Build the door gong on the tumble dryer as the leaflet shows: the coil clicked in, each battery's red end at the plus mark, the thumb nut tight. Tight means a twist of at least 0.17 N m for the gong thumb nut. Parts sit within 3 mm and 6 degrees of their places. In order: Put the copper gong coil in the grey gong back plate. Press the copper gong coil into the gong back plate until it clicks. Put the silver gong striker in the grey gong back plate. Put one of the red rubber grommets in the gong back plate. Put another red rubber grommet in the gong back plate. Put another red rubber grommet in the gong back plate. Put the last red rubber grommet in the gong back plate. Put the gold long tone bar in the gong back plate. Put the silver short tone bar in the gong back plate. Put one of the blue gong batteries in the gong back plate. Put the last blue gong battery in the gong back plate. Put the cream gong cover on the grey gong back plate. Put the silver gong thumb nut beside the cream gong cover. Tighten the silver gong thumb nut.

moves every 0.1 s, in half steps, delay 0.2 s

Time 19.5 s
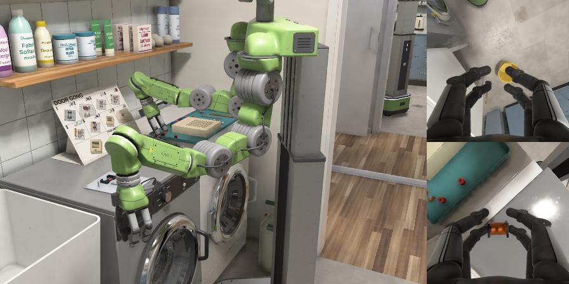C520 R436659734533594513535500406029t518477647i518522646m482526647r482475647e488609701 L448655503505600494561492421024t518520647i518480647m482480646r482520646e498621555

R489496394500522502500m500484495
R499498393500522502500m500483495r500517495
R503500394498522502500
R503500394498522500500
R501500396498522500500m500482494r500518494
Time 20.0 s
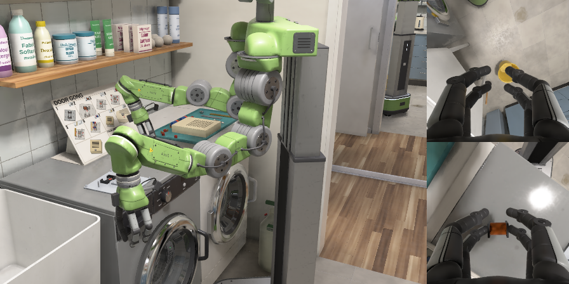C520 R430659706534594506515501401029t518477647i518522646m482525647r482475647e486603692 L448655503505600494561492421024t518520647i518480647m482480646r482520646e498621555

R495500395498522500500
R489502394498524500500m500481494r500519494
R483502396498524502500
R477502397498524502500r500520494
R470504402498524502500m500480493
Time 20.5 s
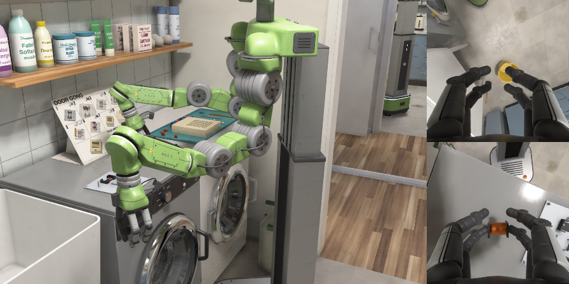C520 R429659677535594499494501400029t518477647i518522646m482525647r482475647e485602684 L448655503505600494561492421024t518520647i518480646m482480646r482520646e498621555

R466504408496522502500
R465504416496520502500m500479493r500521494
R466504426498520502500e463506470
R471502436498518504500m500479493r500522493e469498473 Le498498500
R476502447498514504500m500478493
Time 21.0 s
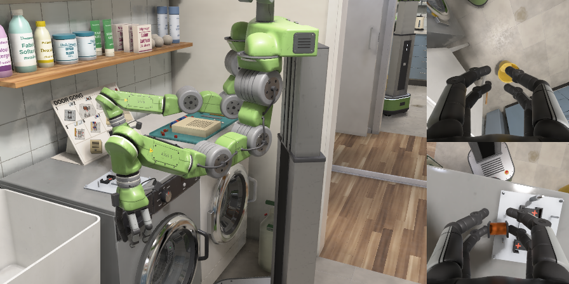C520 R422661652534594492476501403029t518477647i518522646m482525647r482475647e475607674 L448655502505600494561492421024t518520647i518480647m482480646r482520646e498621555

R480504460498510504500
R485504468498508502500m500478492r500523492
R490512483498506502500m500477492
R497518494
R500514502500502502500r500524492
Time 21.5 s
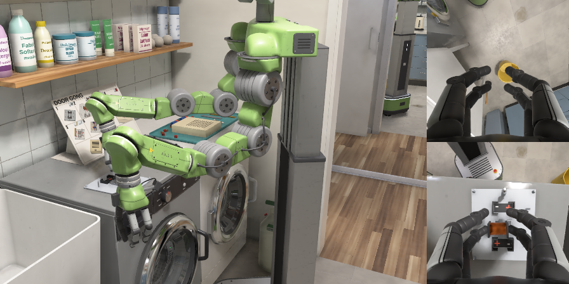C520 R414662636533594488463501407029t518477647i518522646m482525647r482475647e468607668 L448655502505600494561492421024t518520647i518480646m482480646r482520646e498620555

Rm500476492
Rr500524491
Rr500525491
Rm500475491
hold
